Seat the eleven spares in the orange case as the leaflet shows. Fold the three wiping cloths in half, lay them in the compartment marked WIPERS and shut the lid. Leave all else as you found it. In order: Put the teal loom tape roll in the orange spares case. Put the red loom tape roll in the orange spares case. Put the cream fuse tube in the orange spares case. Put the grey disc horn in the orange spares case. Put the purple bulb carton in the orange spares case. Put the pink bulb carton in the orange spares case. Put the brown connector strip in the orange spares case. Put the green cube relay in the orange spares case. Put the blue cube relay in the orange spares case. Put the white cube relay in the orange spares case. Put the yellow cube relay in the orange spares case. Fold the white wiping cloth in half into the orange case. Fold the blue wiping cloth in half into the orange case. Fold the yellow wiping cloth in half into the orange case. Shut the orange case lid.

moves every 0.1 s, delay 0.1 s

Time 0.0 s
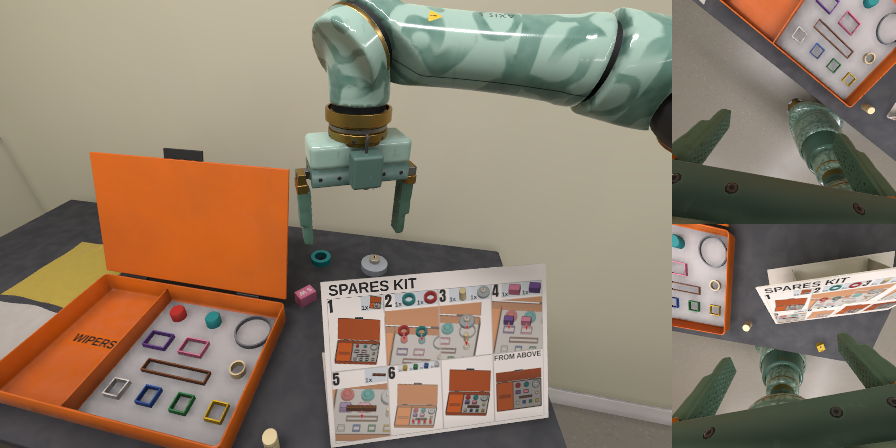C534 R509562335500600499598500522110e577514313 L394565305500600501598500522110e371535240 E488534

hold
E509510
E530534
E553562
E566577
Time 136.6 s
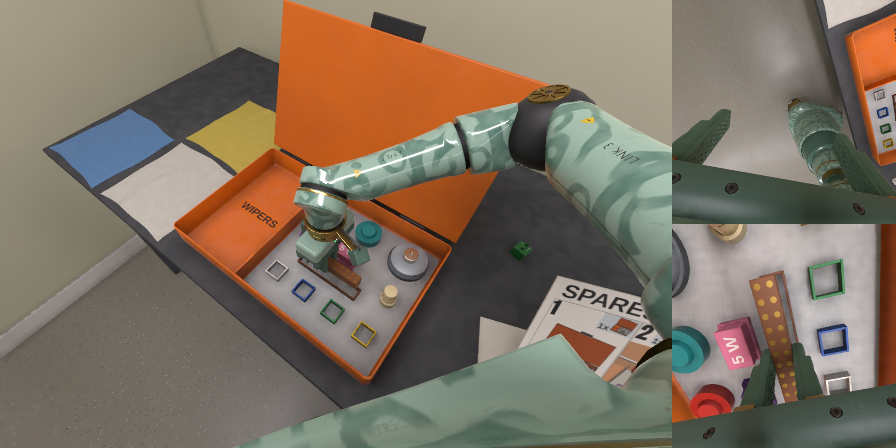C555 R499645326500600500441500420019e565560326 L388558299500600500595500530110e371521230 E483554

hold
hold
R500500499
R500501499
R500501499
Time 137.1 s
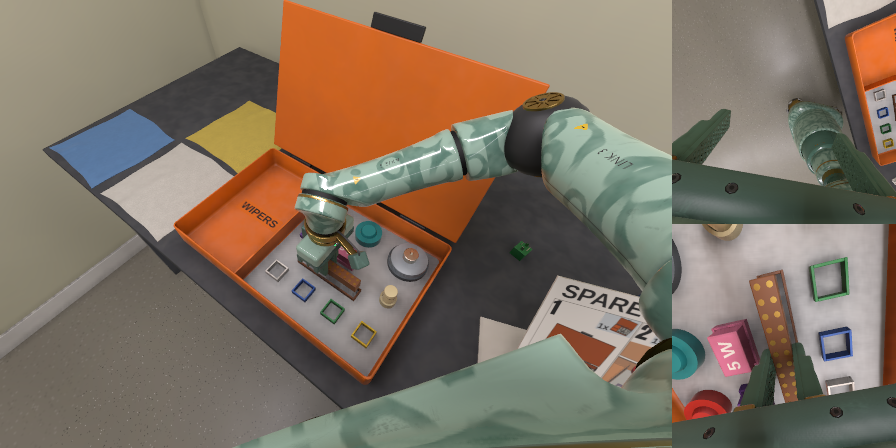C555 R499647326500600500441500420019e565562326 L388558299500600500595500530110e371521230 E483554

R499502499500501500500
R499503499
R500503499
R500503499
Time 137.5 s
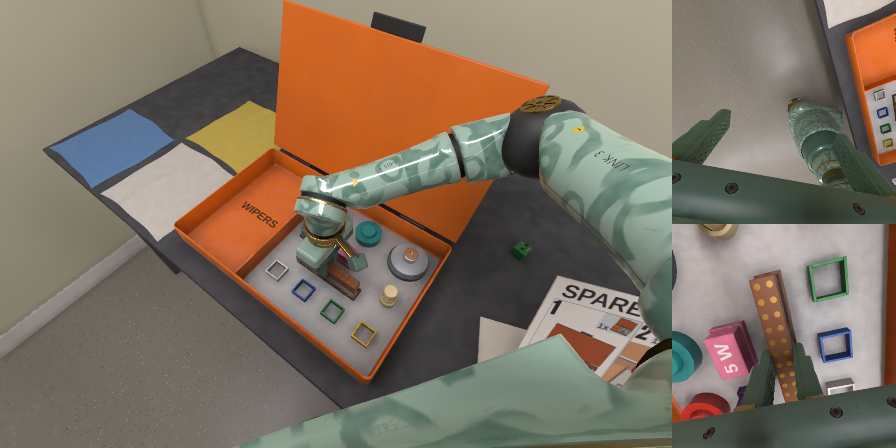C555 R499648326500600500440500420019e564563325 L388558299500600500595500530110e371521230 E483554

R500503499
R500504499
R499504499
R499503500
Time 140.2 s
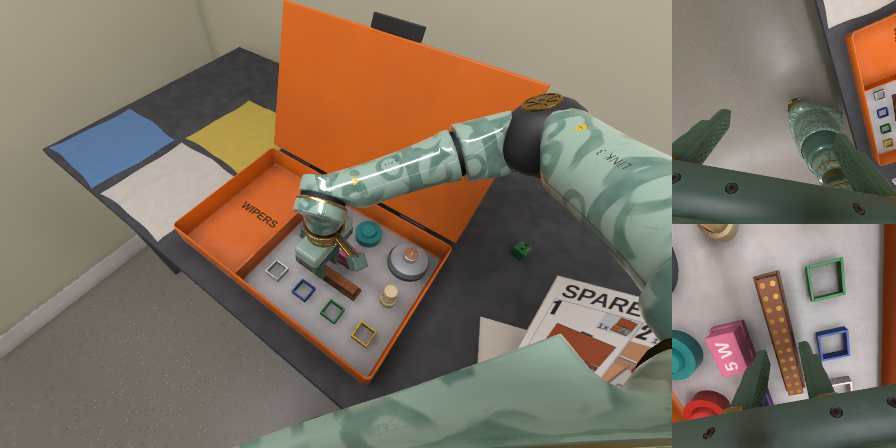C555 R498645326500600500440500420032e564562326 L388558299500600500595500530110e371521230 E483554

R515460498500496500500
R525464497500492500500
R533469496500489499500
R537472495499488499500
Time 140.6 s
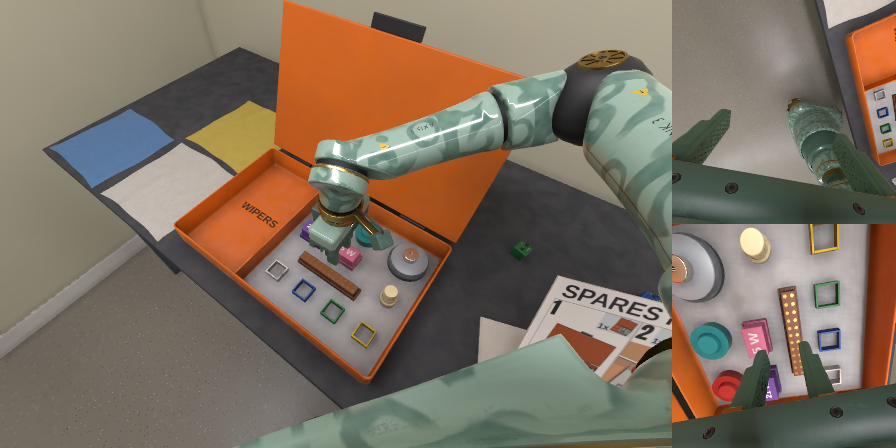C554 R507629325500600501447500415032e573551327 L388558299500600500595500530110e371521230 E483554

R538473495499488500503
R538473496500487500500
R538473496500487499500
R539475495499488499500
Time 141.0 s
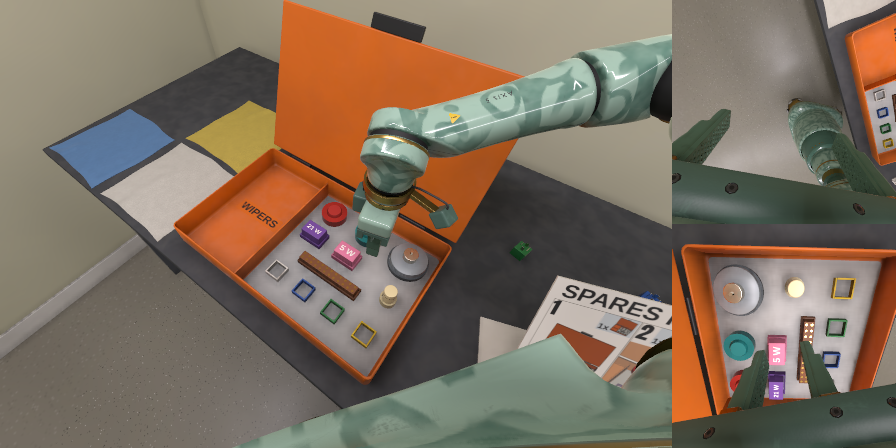C555 R523617323499600501464501407035e590541324 L388558299500600500595500530110e371521230 E483554

R540476495499488499500
R542477496500488499500
R542479496500489500500
R542480495499489499503
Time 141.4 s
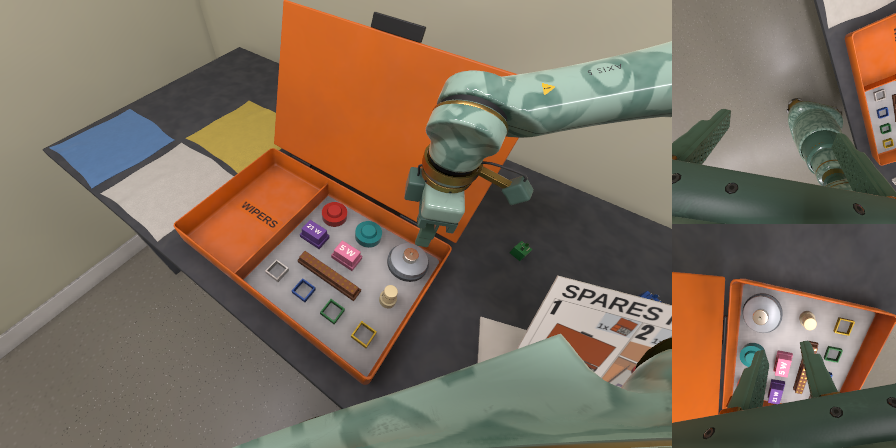C555 R541606322500600501482501402035e608534314 L388558299500600500595500530110e371521230 E483554

R543480495499488499504
R543480495500488499500
R543481495500488499500
R543481496500488499500
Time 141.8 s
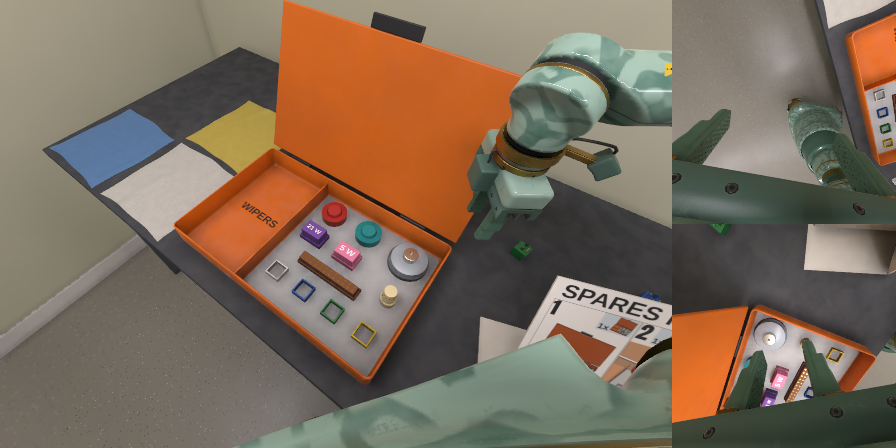C555 R559597320500600501499501400039e625533296 L388558299500600500595500530110e371521230 E483554

R543481497499489499500
R544485500499488499500
R545490504500487499503
R543498510500486499500
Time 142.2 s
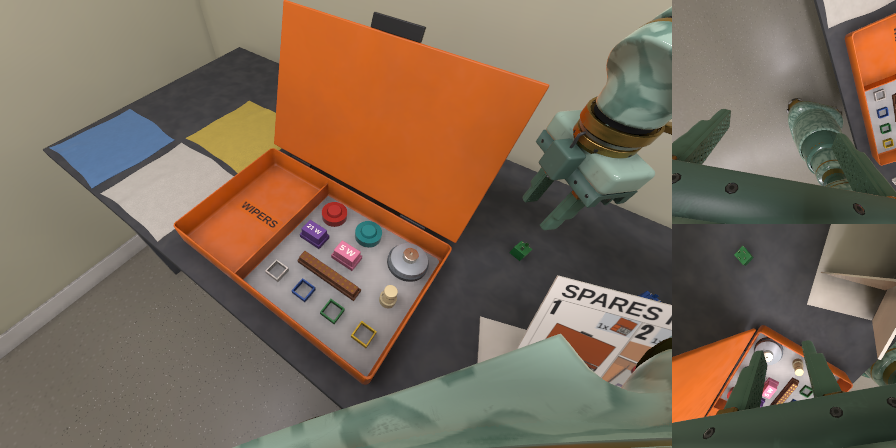C554 R578590320499600500518501402039e635540277 L388558299500600501595500530110e371521230 E483554

R540505516500484499500e504509482
R537512522500483499500e502506491
R535517525500484499503e500502499
R533522525500484498500
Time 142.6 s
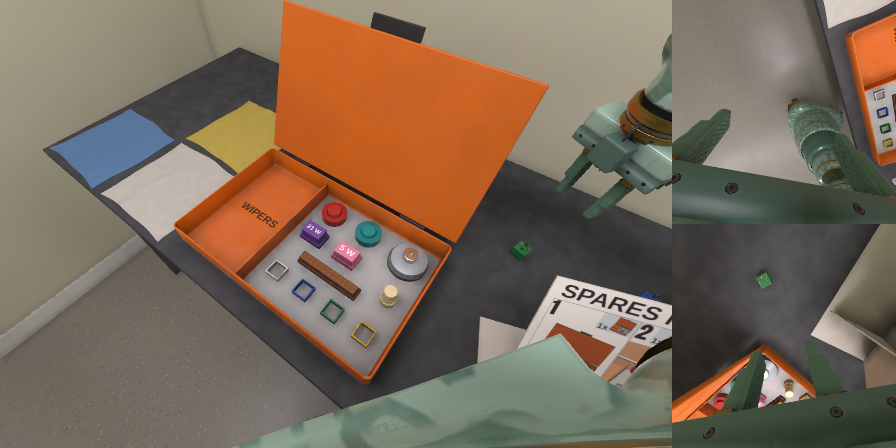C554 R595593327499600500541501409045e637544269 L388559299500600501595500530110e371521230 E483554

R530526524500485498500
R524532521500488499500
R517538517501492500500
R508542512
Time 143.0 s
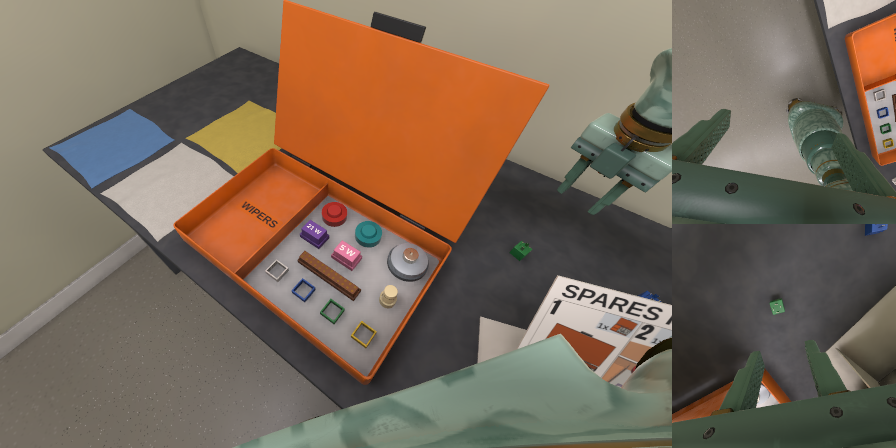C554 R606606337500600499558500418045e637543272 L388558299500600501595500530110e371521230 E483554

R502545507501499499500
R500547504
R500546503
R500540502
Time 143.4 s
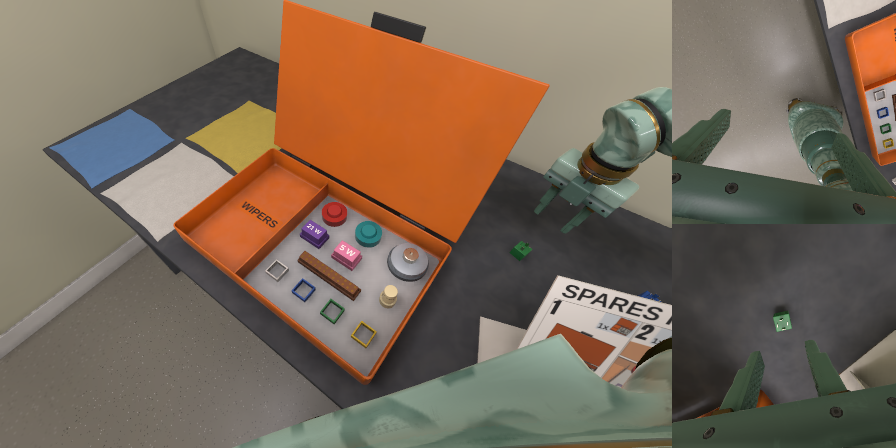C554 R607626340500600500560500420045e635542279 L388558299500600501595500530110e371521230 E483554

R501533501
R501525500
R500517499
R500508499
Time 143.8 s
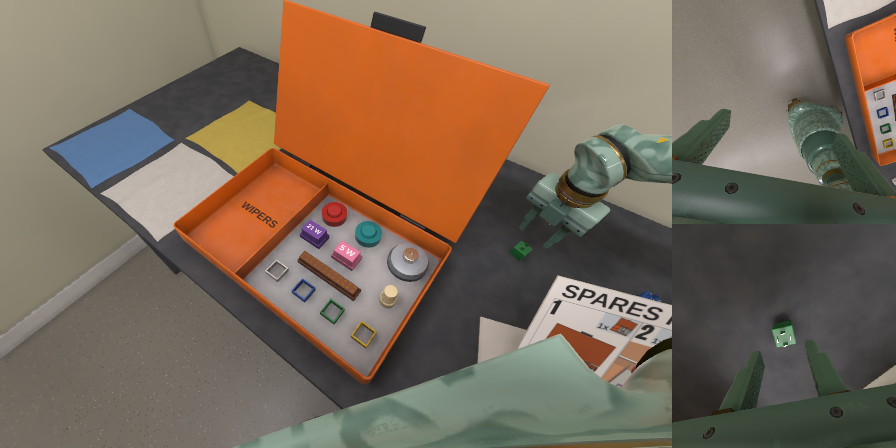C555 R607639340500600500559500420045e631542286 L388558299500600501595500530110e371521230 E483554

R500502500
hold
hold
R501503500
R501507500e498504502
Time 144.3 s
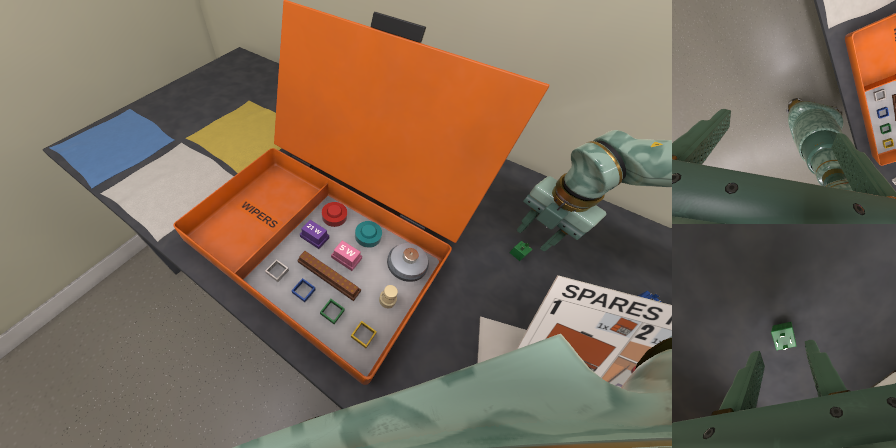C554 R607641340500600500560500420045e631542287 L388558299500600501595500530110e371521230 E483554

R501511500e498506502
R501514499e497506505
R500515500e496505506
R500515500
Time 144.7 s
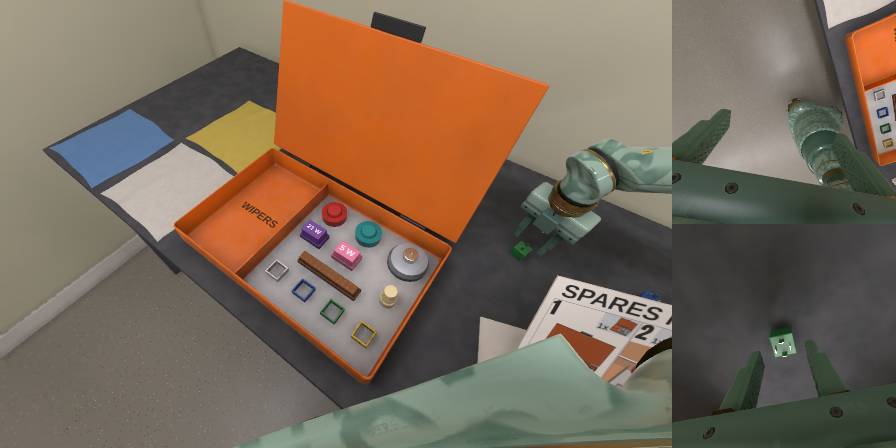C554 R607645340500600500559500420045e629544289 L388558299500600501595500530110e371521230 E483554

R500515500
R500514500
R501512500
R500508499
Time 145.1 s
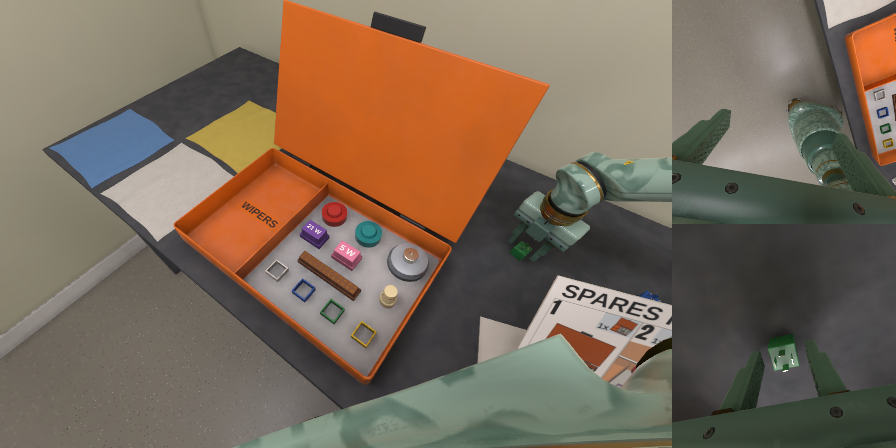C555 R607652340500600500559500420045e627547293 L388558299500600501595500530110e371521230 E483554

R500504499
hold
hold
R500499500500500500496
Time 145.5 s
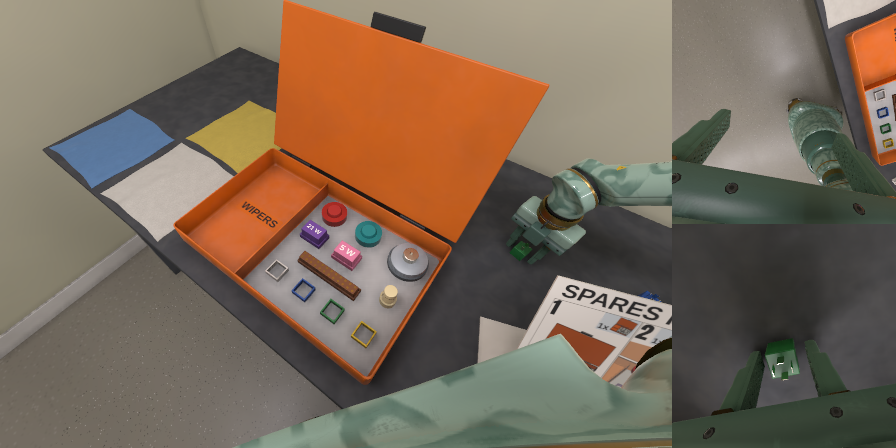C554 R607655340500600500559500420045e626548294 L388558299500600501595500530110e371521230 E483554

hold
R500499500500500500496
hold
R500500500500500500496
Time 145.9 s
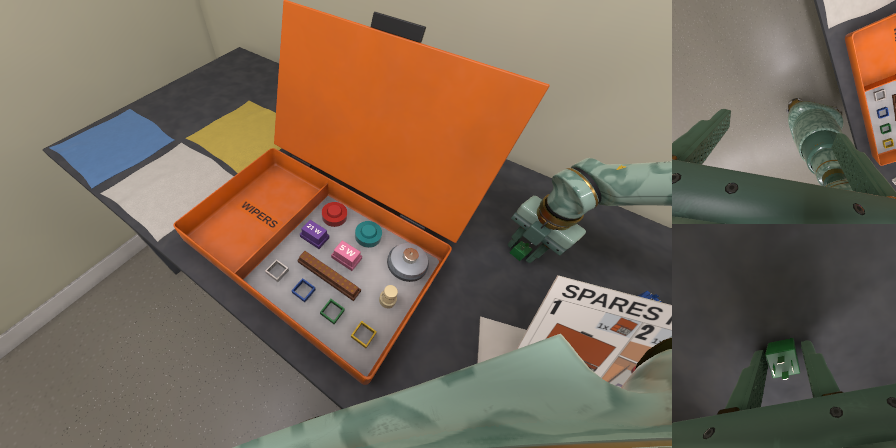C554 R607655340500600500559500420038e626548294 L388558299500600500595500530110e371521230 E483554

hold
R500500500500500500496
hold
R500499499500500500496
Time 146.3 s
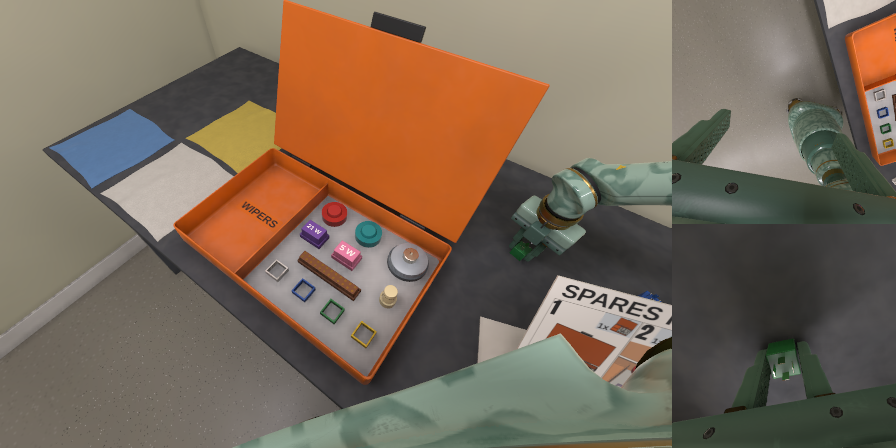C555 R607655341500600500559500420030e626548294 L388558299500600500595500530110e371521230 E483554

hold
R500500500500500500496
R500500500
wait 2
R500493500
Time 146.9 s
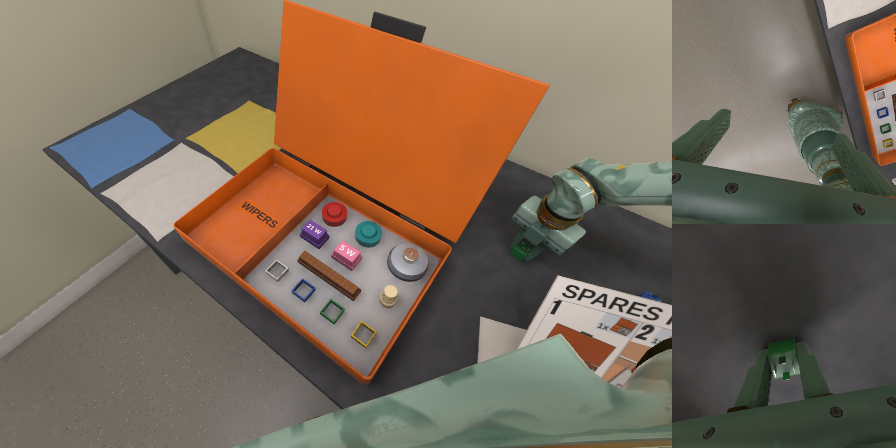C555 R607655340500600500559500420027e626548294 L388558299500600500595500530110e371521230 E483554

R500485500
R500477499
R500470499
R501463499
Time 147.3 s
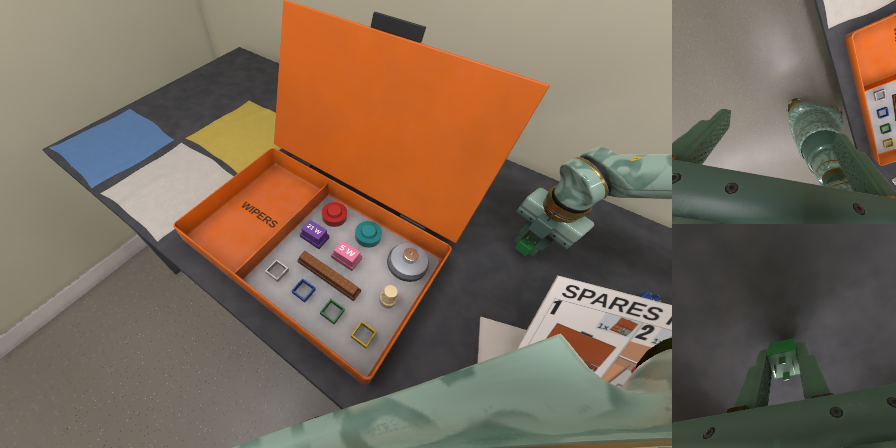C555 R607647340500600500559500420027e629545291 L388558299500600500595500530110e371521230 E483554

R500457499
R500454498
R501454496
R502454494499498500500
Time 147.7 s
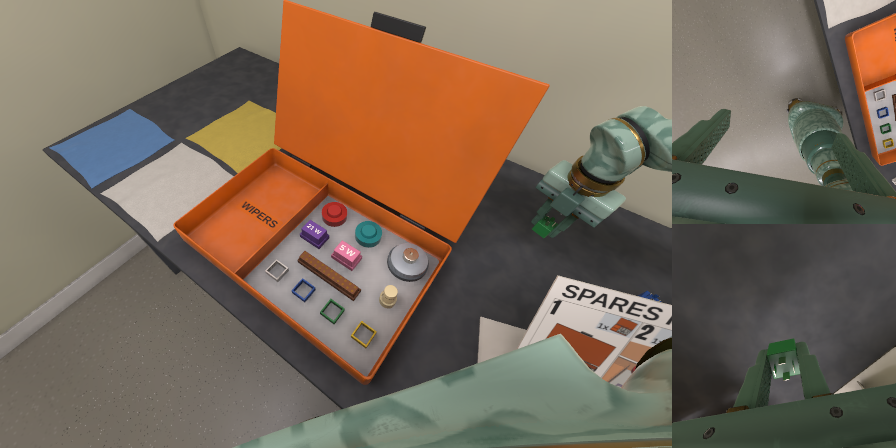C555 R607628340500600501559500420027e633542281 L388558299500600500595500530110e371521230 E483554

R502454493499495500500
R497457489500494500500
R489460484500495500500
R480465480499495500500e502501488
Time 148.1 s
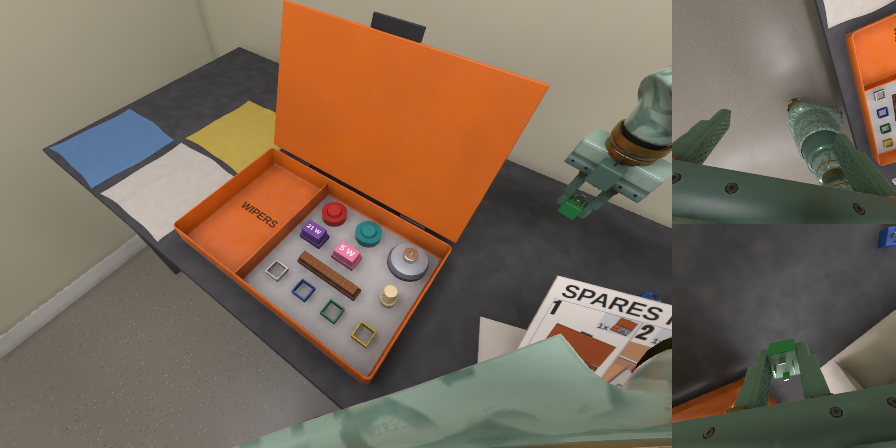C555 R606608336500600501565501424027e637540272 L388558299500600500595500530110e371521230 E483554

R473471478499495500500e502502493
R467477477499495500500e501501497
R464481477499495501500e498499502
R461487478499495501500e497498509
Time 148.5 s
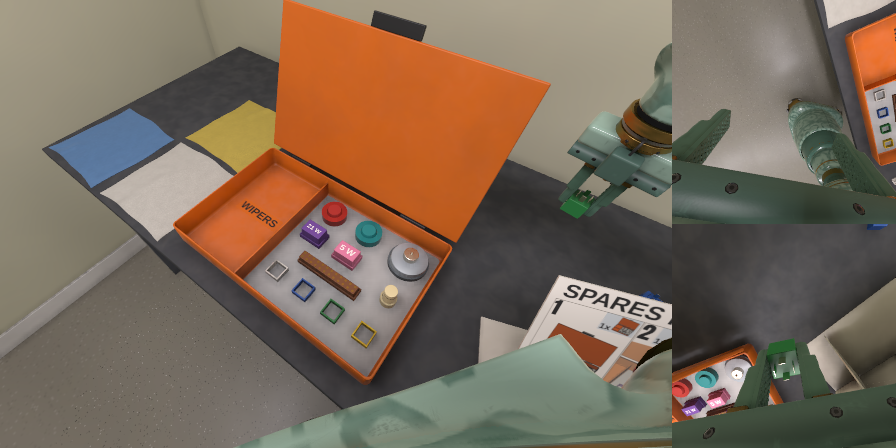C555 R594595326501600501570500429027e638540268 L388558298500600500595500530110e371521230 E483554

R458493480499496501500e496497516
R456501484500496500500
R455507488500497500500
R456513492499498501500
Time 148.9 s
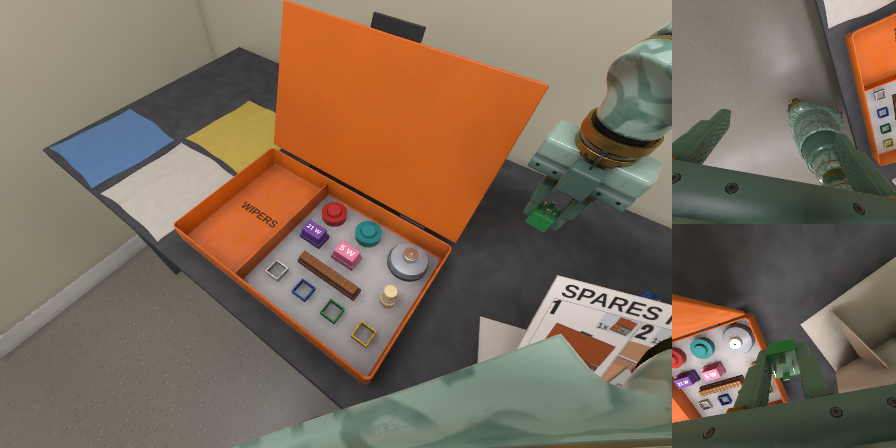C554 R576594319501600501574500433027e636539275 L388558299500600501595500530110e371521230 E483554

R456517494499498501500
R456519495500498501500
R456519495500498501500e471499544
R456519495500497501500
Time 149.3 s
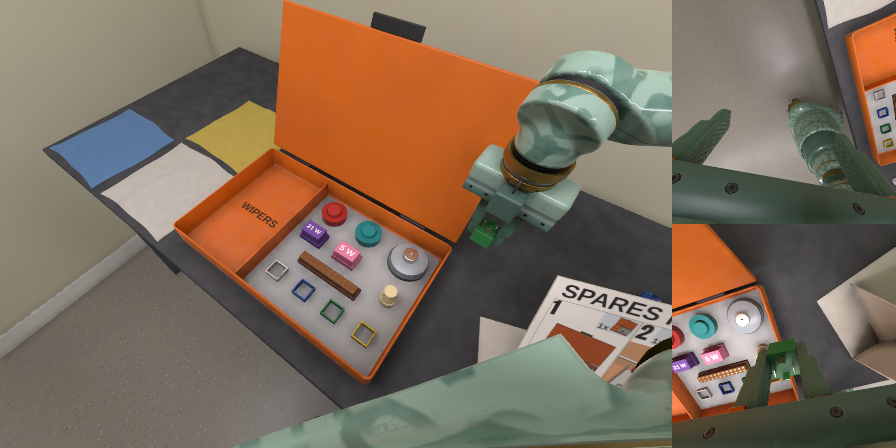C555 R557602316501600500576500435027e627538293 L388558299500600500595500530110e371521230 E483554

R457518496
R457519495499498501500
R457520495499498501500
R457521494500498501500
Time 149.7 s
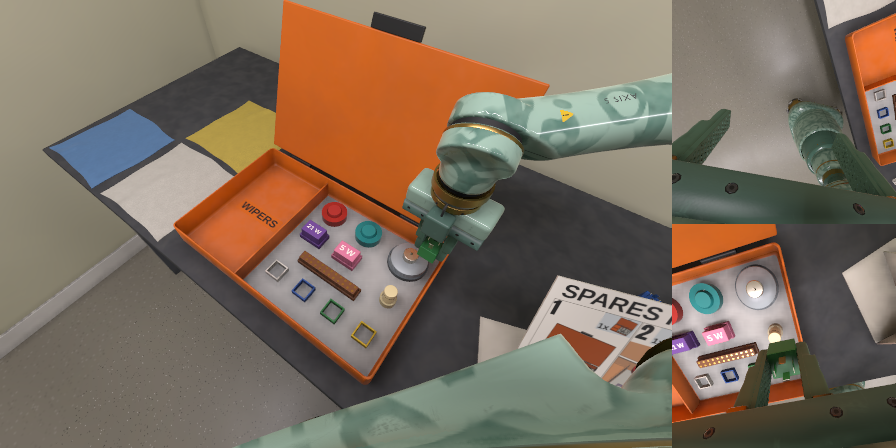C555 R538610314501600500578499438027e612540311 L388558299500600500595500530110e371521230 E483554

R457521493500498501500
R458522492
R460524491500499500500
R461526489
